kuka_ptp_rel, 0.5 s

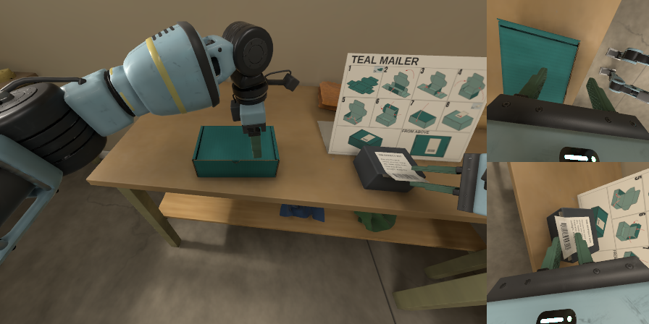R joints 114 100 -88 123 93 -32 -76, 485 -415 100, 67 36 -64, 71 -6 71, 26. L joints 126 6 -80 72 91 -93 -24, 568 -32 136, 0 -13 -99, -100 -1 0, 73. Torso joints 299. Base. Head 0 48. Camera 225 0 438, 67 0 -74, 0 -100 0

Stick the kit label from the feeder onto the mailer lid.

R: PTP_REL {A1 -0.04, A2 0.21, A3 0.03, A4 0.25, A5 -0.22, A6 0.16, A7 0.18}
R: GRIP(20.3)
L: PTP_REL {A1 0.04, A2 0.13, A3 0.03, A4 0.35, A5 0.01, A6 -0.01, A7 0.22}
